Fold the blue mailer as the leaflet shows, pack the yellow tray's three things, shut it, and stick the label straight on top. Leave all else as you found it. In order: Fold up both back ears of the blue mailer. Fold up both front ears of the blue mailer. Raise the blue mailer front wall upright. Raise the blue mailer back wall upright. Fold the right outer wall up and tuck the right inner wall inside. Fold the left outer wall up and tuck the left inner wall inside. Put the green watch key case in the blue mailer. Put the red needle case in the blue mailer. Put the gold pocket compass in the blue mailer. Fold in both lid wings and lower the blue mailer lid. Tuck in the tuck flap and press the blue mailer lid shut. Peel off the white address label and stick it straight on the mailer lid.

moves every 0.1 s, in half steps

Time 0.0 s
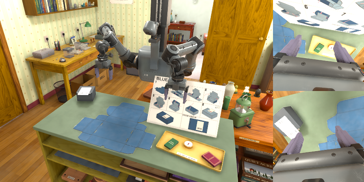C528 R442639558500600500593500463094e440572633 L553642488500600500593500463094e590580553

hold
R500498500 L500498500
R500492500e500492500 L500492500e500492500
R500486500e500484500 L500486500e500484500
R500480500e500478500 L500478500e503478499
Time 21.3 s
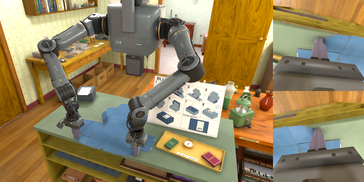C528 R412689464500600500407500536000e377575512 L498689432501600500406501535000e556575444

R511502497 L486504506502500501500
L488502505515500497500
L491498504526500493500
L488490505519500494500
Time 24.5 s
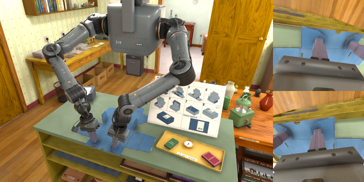C528 R441687454522597492409524534000e385580508 L469687443477597508409476534000e548580446

R498440499 L503454504
R498422495 L499436497
R497426496502504501540 L499440502502496501500
R490454502506528501540 L495464522506472497500
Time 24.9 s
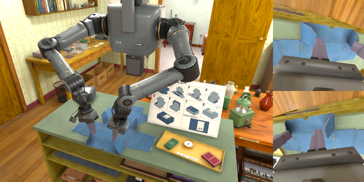C528 R441671453522597491410524538000e380573508 L469674444477597508408476530000e551575444

R484484505510554503540 L490490540512446495540
R479498509512566504540 L486502552514436494540
R482498509512568504540 L489502551514434494540
R481498506512570504540 L484500548514432494540e489524508
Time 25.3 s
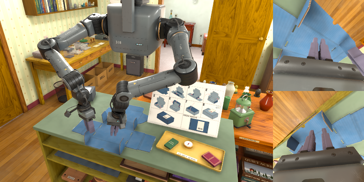C528 R437670455515598490439517578029e379575510 L466674455478597507404480481016e551580445

R481498506512568504540e502506501 L486500549514434494540
R480498508512568504538e503504499 L487502550514434494540
R481498506512568504500e503504499 L486508549514432494540
R483502507512568504500 L486518544515432492536
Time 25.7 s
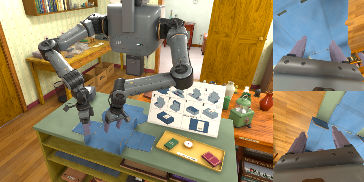C528 R432669456508599493486508599074e379576510 L463675465479598507426488434074e548586448

R483504507512568504500 L484524539514434494500
R489512503512568504500 L486532535514434494500
R495518502510562503500e517500484 L488534532514438494500
R500512500506538501500e512490486 L493522517509462496500
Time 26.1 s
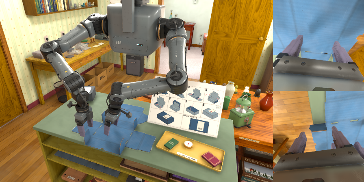C528 R430672457503600498533500595074e382578509 L461682473481598508463500407088e544595453

R498502499502514501500 L495508504503486499500
hold
L502500501
L503502499
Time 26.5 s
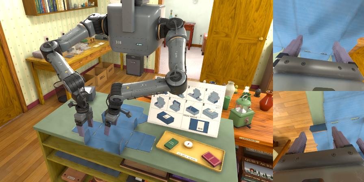C528 R430672457503600499535500594074e382577508 L460682473480598507465500406088e544596454

L503518499
R500502500 L503534499
R502520501 L502532501
R503538499 L502522501
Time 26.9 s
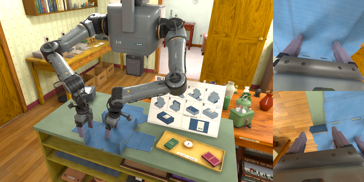C528 R430675457503600499535500594074e383578508 L461688473480598507465500406088e544598455

R503546499500498500500 L504518505
R502544501 L507524508
R504532509
R507516517
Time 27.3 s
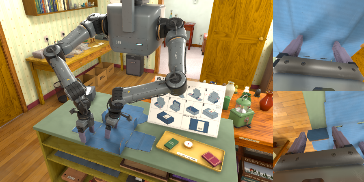C528 R431683457503600499534500594074e385583508 L461688473480598507465500406088e544598455

R506496519 L507524508
R507480522
R509472530
R512472538
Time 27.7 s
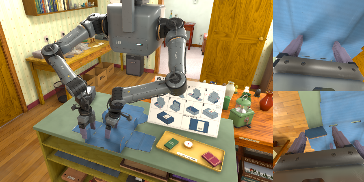C528 R433678461503600497535502594076e383582510 L461688473480598507465500406088e544598455

R516474547
R518478555
R522486561e486492509
R523494564e489488503
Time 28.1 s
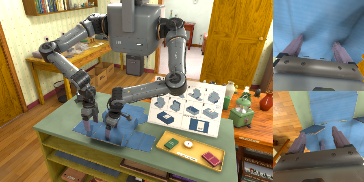C528 R436672470502600496535503594075e379580513 L461688473480598507464500407088e544598455

R522504566e490486502
R519512562
R516518551
R513520541
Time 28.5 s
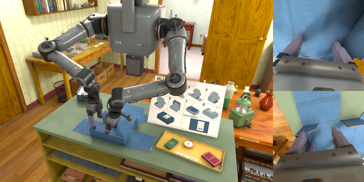C528 R440673480502600497534502594074e377579514 L461688473480598507464500407088e544598455

R508520527
R503518515505500498500 L506518506500498500472
R500514509 L505486503
L504448502e504476484
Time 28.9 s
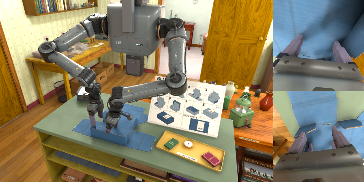C528 R440674482503600496534502594075e377580514 L461685473481598507465500406088e545598455

L497414494499498502500e501460476
L494412486
L486440463
L477472440
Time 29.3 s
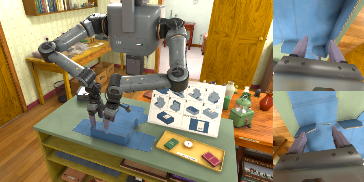C528 R440674482502600496534503594075e377580514 L459670467480598507466499406060e544590450

L478512443
L487546461
L497560489
L503554508
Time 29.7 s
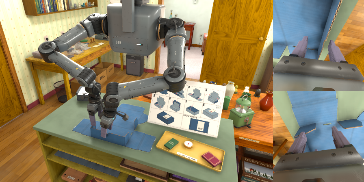C528 R440674482502600496534502594075e377580514 L456679461480598507465500406060e541591451

L505552516
L508550515
L505538512
L503524506
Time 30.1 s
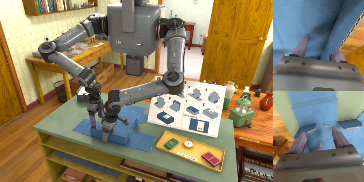C528 R440674482502600496534503594075e377580514 L457688463480598507465500406060e541596454

L504520505
L505522507
L507522508
hold
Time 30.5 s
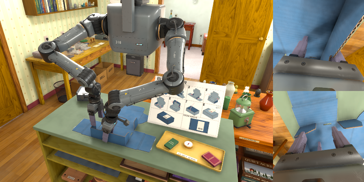C528 R440674482503600497534502594074e377580514 L457688463480598508465501406060e541596454

hold
R502492510
R505474521e497472489
R519472553e495466488
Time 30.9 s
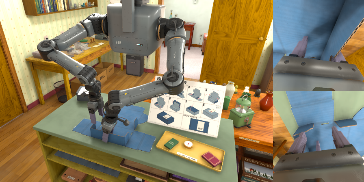C528 R441671485503600498534501594074e376577513 L457688463481598508465501406061e541597454

R531486587503502499500e498492499
R536506598e506506497
R532518585500502500500e513506489
R520530551e512516495
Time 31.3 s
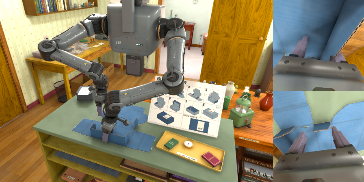C528 R448672503503600498536501593074e378577512 L457688463481598508465501406061e541597454

R508542520e504522505
R502548505
R499544502
R498532495
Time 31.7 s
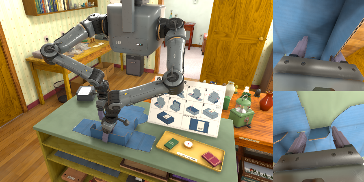C528 R448682504503600498536500593074e379582513 L457688463481598508465501406061e541597454

R495516488
R494496486
R493480483
R491470475
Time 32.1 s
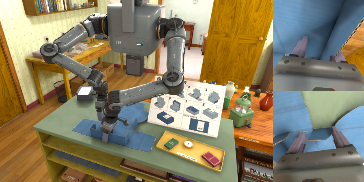C528 R447680501503600500535499594075e379581513 L457688463481598508466501406061e541597454

R488468467
R486468459
R483472450
R480480444497502501500
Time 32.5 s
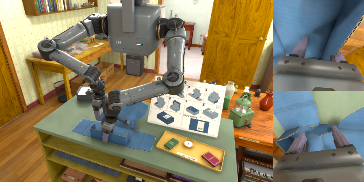C528 R445674493504600501535498594076e377576512 L457688463480598508466501406061e541597454

R478490443
R477502445e499484493
R480510453
R484516467
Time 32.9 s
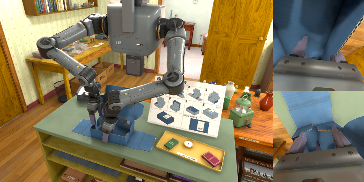C528 R440673482504600500536498593075e378573510 L457688463480598508466501406061e541597454

R491516482496500500489
R498514499496500495500
R502514510495500493500
R502518513497500494500
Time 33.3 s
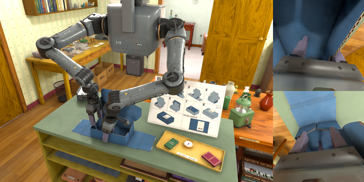C528 R440674481508600497536500593064e376573512 L457688463481598508466501406060e541597454

R502522513
R502524513
hold
hold
L504498502e501492494
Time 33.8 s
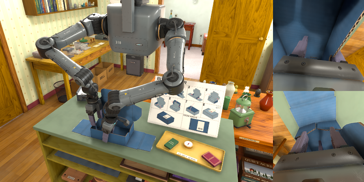C528 R440674481508600498536499593064e375573513 L457688463481598508466501406060e541597454

L500470496
L499430493
L503408495497500501460
L520418497500500500460
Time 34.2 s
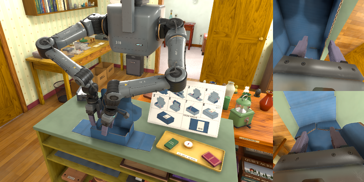C528 R440674481508600497536499593064e375573513 L457673461480598506465499406060e542591451

L542440497501504498460
L571470494499520497460
L586492491495538497460
L595502491493552496500
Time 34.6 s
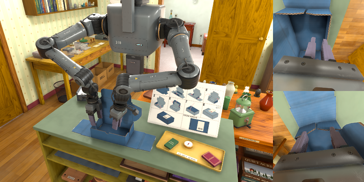C528 R440674481508600497536499593064e375573513 L473667459483598507447497415020e554585448

L595502491493558496500
L595502491494558494500e564468498
L595502491492560494500
L593502490491560495500
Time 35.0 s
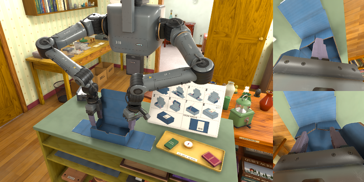C528 R440674481508600497536499593064e375573513 L493667456490599507415495447000e569579447

L593504490493560496500
L593512490494560494500
L591520489494560494500
L587530489491560495500
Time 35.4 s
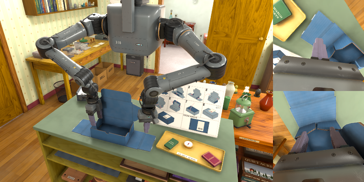C528 R440674481508600497536499593064e375573513 L513670453496600505401496490000e583575451

L581542488491560495500
L558564492493560496500
L536574496493556496500e501518507
L515550501495534497500e491512500
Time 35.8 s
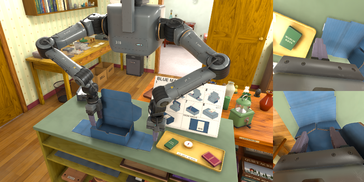C528 R440674481508600497536499593064e375573513 L524683451500600500405500531000e589576454

hold
hold
L503500504500500500500
hold
L503504504
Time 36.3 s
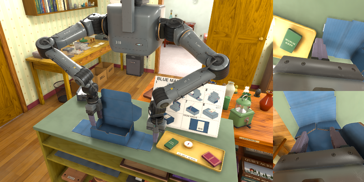C528 R440674481508600497536499593064e375573513 L524683451500600499406500533000e588577454

L502522505
L503540506
L502532505
L501514503
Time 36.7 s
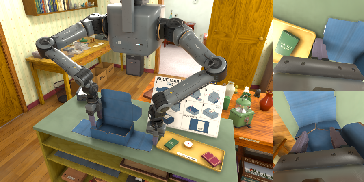C528 R440674481508600497536499593064e375573513 L524689451500600500406500533000e587580455

L496504500
L490502502503500499500
L490502502514500496500
L490498502526500493500
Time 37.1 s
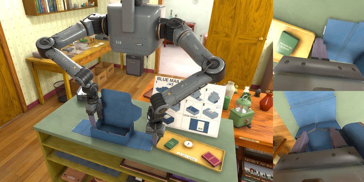C528 R440674481508600498536499593064e375573513 L524689451503600507406501533000e584580453

L490490502521500495500
L489480503
L487470507504498509500
L485466508506498519500
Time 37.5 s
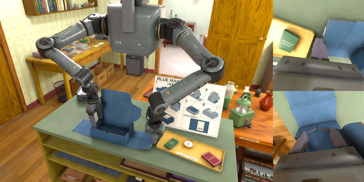C528 R440674481508600498536499593064e375573513 L522684451502599514406497533000e582579452

L479466509506498523500
L473466513504498527500
L457474518499498524500
L449482520495498518537
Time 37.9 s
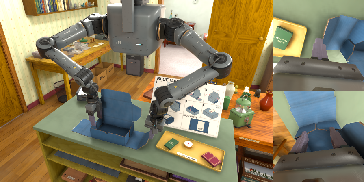C528 R440674481508600498536499593064e375573513 L516677453486598514407482532000e590576455

L458494519496500512500
hold
hold
L500500504
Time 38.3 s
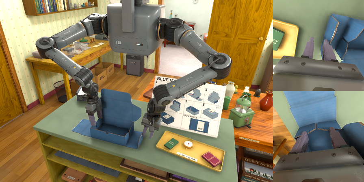C528 R440674481508600498536499593064e375573513 L513677454483598513408479532035e590576455

hold
hold
hold
L497542489494500494500
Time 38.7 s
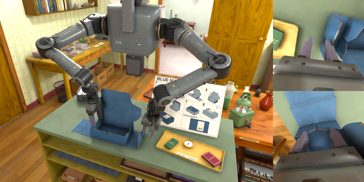C528 R440674481508600498536499593064e375573513 L513678454483598513408480532037e590576455

L492570480489500490500e453530486
L487534491495500497500
L484480501501500507500
L477456508502500513500
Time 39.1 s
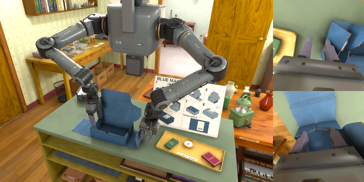C528 R440674481508600498537499593064e375573513 L510681452483598510408481533037e586579454

R503522511 L468454513504500514500
R503518511 L458460516504500514500
R503514511498498499504 L451468520504500514500
R503510511 L449480520504500514500
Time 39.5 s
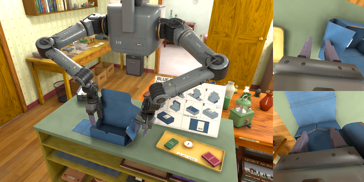C528 R440674482508600497536500593064e375573514 L501673455474596513410471532037e587577454

R503508508 L448490522503500511500
L445498523
L443504522
L449510520497500492500e437512478
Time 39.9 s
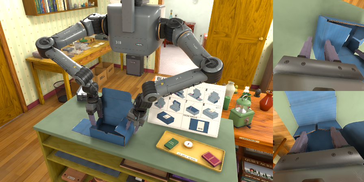C528 R440674482509600497536500593068e375573514 L489672459471595514411468532037e580580452

L459514517496498486500e426508477
L473512513498500490500e448508486
hold
hold
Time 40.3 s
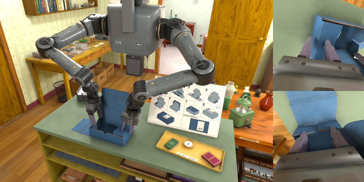C528 R440674482508600497536500593068e375573514 L485673460476596512409474532037e571581449

hold
L492518503496504486500
L486530501492508473500
L488536501489508469500
